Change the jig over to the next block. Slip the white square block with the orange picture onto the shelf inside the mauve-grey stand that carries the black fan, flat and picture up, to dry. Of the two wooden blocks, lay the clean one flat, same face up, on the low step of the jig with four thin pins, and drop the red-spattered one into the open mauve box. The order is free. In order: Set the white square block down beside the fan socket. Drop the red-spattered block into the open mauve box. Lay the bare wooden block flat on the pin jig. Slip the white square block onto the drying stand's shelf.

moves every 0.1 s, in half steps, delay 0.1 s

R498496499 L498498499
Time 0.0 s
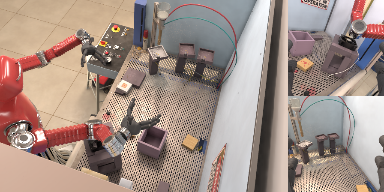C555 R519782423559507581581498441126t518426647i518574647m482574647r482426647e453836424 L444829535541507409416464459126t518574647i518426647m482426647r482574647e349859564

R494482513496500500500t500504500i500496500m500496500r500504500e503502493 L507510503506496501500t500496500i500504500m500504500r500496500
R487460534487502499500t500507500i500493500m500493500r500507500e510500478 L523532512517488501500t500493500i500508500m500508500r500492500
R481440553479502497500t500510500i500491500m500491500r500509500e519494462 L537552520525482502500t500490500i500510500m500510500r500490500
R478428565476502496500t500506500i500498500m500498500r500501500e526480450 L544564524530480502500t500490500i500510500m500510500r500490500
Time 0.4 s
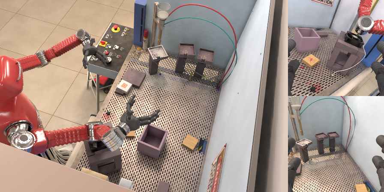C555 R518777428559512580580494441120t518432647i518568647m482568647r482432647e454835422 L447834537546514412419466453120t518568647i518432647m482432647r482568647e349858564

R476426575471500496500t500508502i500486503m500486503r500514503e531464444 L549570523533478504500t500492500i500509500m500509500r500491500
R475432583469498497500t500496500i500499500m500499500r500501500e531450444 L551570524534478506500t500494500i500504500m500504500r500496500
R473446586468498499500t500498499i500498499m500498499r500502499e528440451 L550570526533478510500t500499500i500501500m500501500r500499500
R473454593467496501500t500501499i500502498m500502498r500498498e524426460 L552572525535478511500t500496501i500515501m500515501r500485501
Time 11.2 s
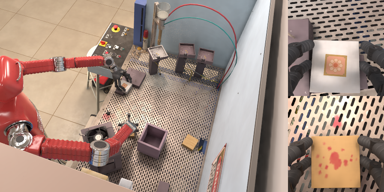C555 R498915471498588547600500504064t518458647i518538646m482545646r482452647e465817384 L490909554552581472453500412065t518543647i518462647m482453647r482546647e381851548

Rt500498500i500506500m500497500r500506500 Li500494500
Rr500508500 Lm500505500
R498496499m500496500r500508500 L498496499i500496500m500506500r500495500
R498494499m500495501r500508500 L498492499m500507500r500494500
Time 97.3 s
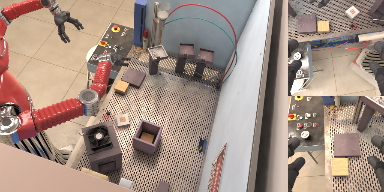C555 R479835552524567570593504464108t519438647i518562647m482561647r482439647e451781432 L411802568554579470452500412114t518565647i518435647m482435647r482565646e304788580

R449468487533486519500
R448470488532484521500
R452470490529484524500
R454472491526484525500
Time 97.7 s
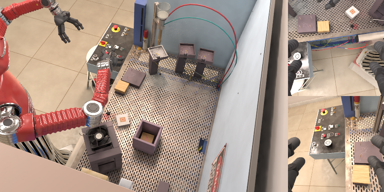C555 R469829550508552585594524476108t519438647i518562647m482561647r482439647e456786420 L411802567554579471452500412114t518565647i518435647m482435647r482565646e304788580

R454472491526482526500
R455474489525482528500
R456472490522482529500
R456474490519480530500
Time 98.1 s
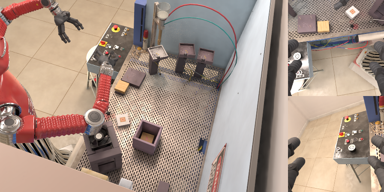C555 R458822548486534593588548496108t519438647i518562647m482561647r482439647e456797412 L411802567554579471452500412114t518565647i518435647m482435647r482565646e304788580

R458472492518478530500
R458474492515478531500
R461476494513480530500
R469480495511484525500
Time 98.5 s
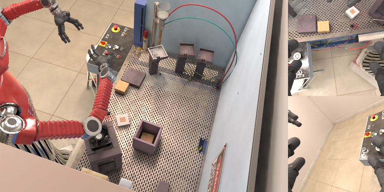C555 R450817546466519592574565514108t519438647i518562647m482561647r482439647e450810412 L411802568554579471452500412114t518565647i518435647m482435647r482565646e304788580

R478486495501490533500
R488492497482502562500
R496494500463510589500
R498496499457514599500
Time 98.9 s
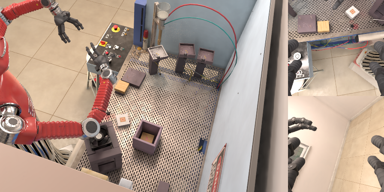C555 R447815546460512591549587510108t519438647i518562647m482561647r482439647e449812413 L411802567554579471452500412114t518565647i518435647m482435647r482565646e304788580

R498498499456516601500
R499498497456516601500
R499498497456514601500e517464496
R498496499455514603500
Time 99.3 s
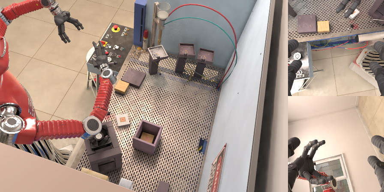C555 R447815546460513591469591474108t519438647i518562647m482561647r482439647e453805412 L411802567554579471452500412114t518565647i518435647m482435647r482565646e304787580

R498498499455514603500
R498498499455514603500
R501496498455516603500
R500496500456516601500
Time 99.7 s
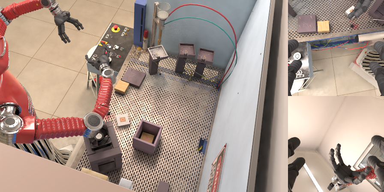C555 R447815546460513591420544459108t519438647i518562647m482561647r482439647e455800412 L411802567554579471452500412114t518565647i518435647m482435647r482565646e304787580

R498498499455514603500
R498498499456514601500
R498496499457514599500
R498496499457514599500
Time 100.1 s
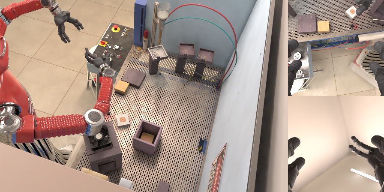C555 R447815546460513591412465467108t519438647i518562647m482561647r482439647e457793412 L411802568554579471452500412114t518565647i518435647m482435647r482565646e304787580

R498496499456514601500
R498496499456514601500
R498496499456514601500
R498498499455514603500
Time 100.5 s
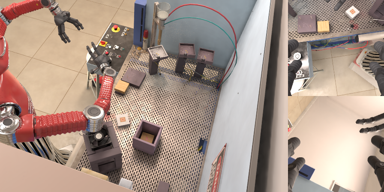C555 R447815546460514591468405500108t519438647i518562647m482561647r482439647e459785414 L411802568554579471452500412114t518565647i518435647m482435647r482565646e304787580

R498498499456514601500
R498498499455514603500
R496496498456514601500e501464513
R496496498456516601500
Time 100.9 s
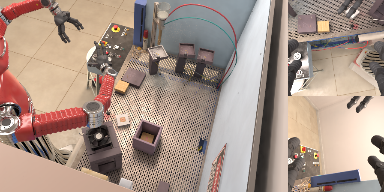C555 R447815546459513590531409527108t519438647i518562647m482561647r482439647e459780416 L411802567554579471452500412114t518565647i518435647m482435647r482565646e304787580

R498496499462514588500
R498498499479506548500
hold
hold
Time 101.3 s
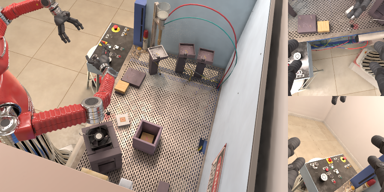C555 R447815546459513590572443541108t519438647i518562647m482561647r482439647e459775418 L411802567554579471452500412114t518565647i518435647m482435647r482565646e304787580

hold
Re499494502
Re499488508
Re498484510
R502500501504504502500
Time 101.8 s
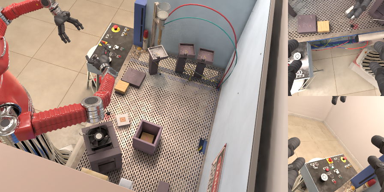C555 R446815546459513590571443541108t519438647i518562647m482561647r482439647e459773419 L411802567554579471452500412114t518565647i518435647m482435647r482565646e304787580

R506510507509512504500
R508522512516520507500
R511528516523524508500
R514530519525526507500
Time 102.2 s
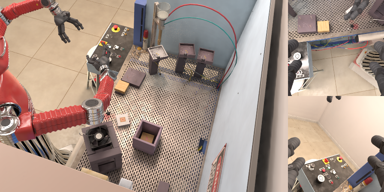C555 R448817547466506594576443531108t519438647i518562647m482561647r482439647e458781417 L411802567554579471452500412114t518565647i518435647m482435647r482565646e304787580

R514532519527528508500
R514528519528528506500
R514532519528530506500
R514530517526530505500
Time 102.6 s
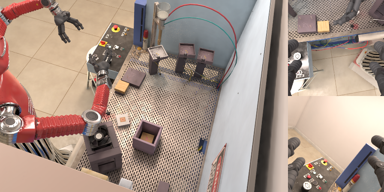C555 R452824552487484598582443502108t519438647i518562647m482561647r482439647e447810418 L411802567554579471452500412114t518565647i518435647m482435647r482565646e304787580

R513534515526530505500
R515536511525530502500
R515538505524532504500
R518540495522534505500
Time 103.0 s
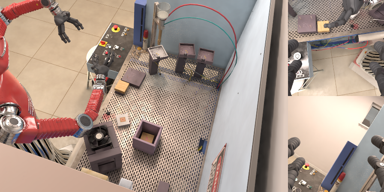C555 R456830555505469595582447478108t519438647i518562647m482561647r482439647e436822423 L411802567554579471452500412114t518565647i518435647m482435647r482565646e304787580

R518546484520534509500
R520546474518534510500
R520550463516534514500
R523552453515534515500
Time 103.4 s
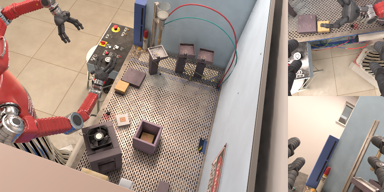C555 R461841551532456584575458449108t519438647i518562647m482561647r482439647e419832431 L411802567554579471452500412114t518565647i518435647m482435647r482565646e304787580

R523552442512534518500
R523554433511532520500e468526488
R523552427510530522500e477528479
R524550425511530525500e478526475
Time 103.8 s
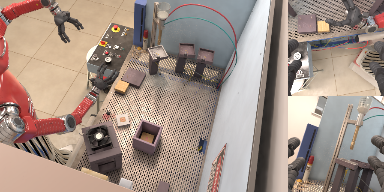C555 R467853538556455570566472430108t519438647i518562647m482561647r482439647e412838429 L411802567554579471452500412114t518565647i518435647m482435647r482565646e304787580

R524552425510530526500
R524552425508528526500
R523552427507528525500e478522475
R522554429504528526500e484518478
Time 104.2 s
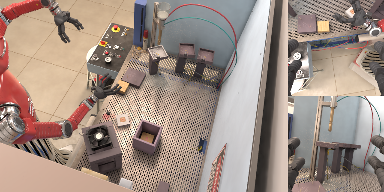C555 R472863524574462556555487418108t519438647i518562647m482561647r482439647e408842425 L411802568554579471452500412114t518565647i518435647m482435647r482565646e304787580

R522552435503526528500e484518478
R521552437500526530500e480518476
R521550442497524531500e478518475
R520548445495522531500e478518475
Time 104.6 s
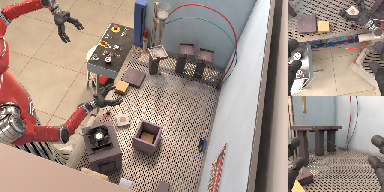C555 R478877508591481538538498408108t519438647i518562647m482561647r482439647e403847418 L411802567554579471452500412114t518565647i518435647m482435647r482565646e304787580

R520548450494518534500e479518473
R519544456492516534500e480514476
R518544458491514535500e482512481
R518544458491514535500
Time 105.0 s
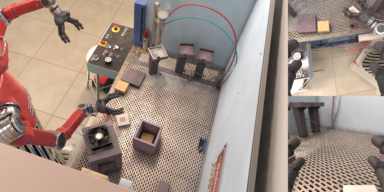C555 R483886499596502527527501404108t519438647i518562647m482561647r482439647e400849414 L411802567554579471452500412114t518565647i518435647m482435647r482565646e304787580

R518542458491514535500
R517540462492512534500
R514532469494510528500
R510522478496508518500
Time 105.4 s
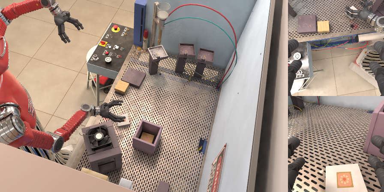C555 R487898489594530516517500401108t519438647i518562647m482561647r482439647e396851411 L411802567554579471452500412114t518565647i518435647m482435647r482565646e304787580

R504508491499504508500
hold
hold
hold
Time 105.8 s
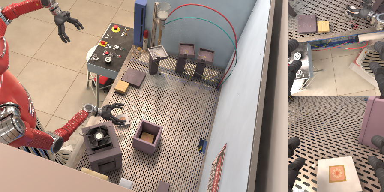C555 R488900487593535513514500401108t519438647i518562647m482561647r482439647e396851412 L411802567554579471452500412114t518565647i518435647m482435647r482565646e304787580

hold
Re515498491
Re525498487
Re525496487
R499516497i500501500m500501500r500499500
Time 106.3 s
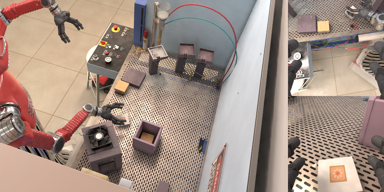C555 R488900488593535514514500401108t519438647i518562647m482561647r482439647e399851411 L411802568554579471452500412114t518565647i518435647m482435647r482565646e304787580

R496542500501502498500
R491546500
R495522502e511492514
Re518494499
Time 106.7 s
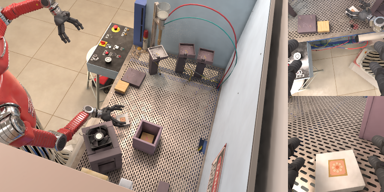C555 R487907488593534513513500401109t519438647i518562647m482562647r482438647e401849414 L411802567554579471452500412114t518565647i518435647m482435647r482565646e304787580

R500500496t500501500i500499500
R499516497t500503500i500497500m500498500r500503500e514492508
R497534501t500507501i500491501m500492501r500509501
R499538502t500499500i500500499m500500499r500500499
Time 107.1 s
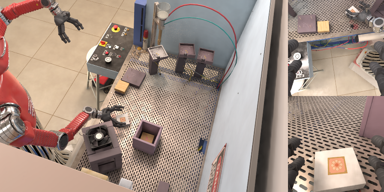C555 R487910487593534513513500401105t519440647i518561647m482561647r482439647e405847416 L411802567554579471452500412114t518565647i518435647m482435647r482565646e304787580

R498532499t500497500i500503500
R498516499500498500500r500496499
Ri500502500r500498500
R498498499500500500500
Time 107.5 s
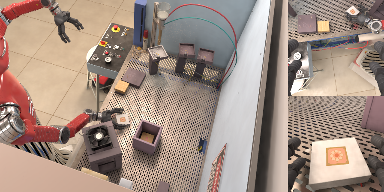C555 R487916487593534513514500401107t519438647i518562647m482561646r482439646e405845421 L411802568554579471452500412114t518565647i518435647m482435647r482565646e304787580

Rt500503500i500499500m500498500r500503500
Rt500507500i500496500m500494500r500506500
Rt500510500i500493500m500491500r500509500
Rt500510500i500490500m500489500r500510500
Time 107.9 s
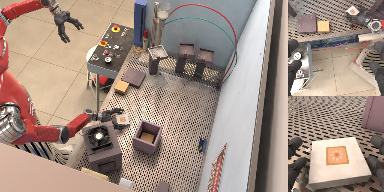C555 R487916487593534513514500401097t519445647i518558647m482556646r482444646e405845421 L411802567554579471452500412114t518565647i518435647m482435647r482565646e304787580

Ri500489500m500494500r500506500
Rt500504500i500495500m500494500r500506500
Rt500504500i500495500m500499500r500505500
Rt500496500i500495500m500493500r500506500
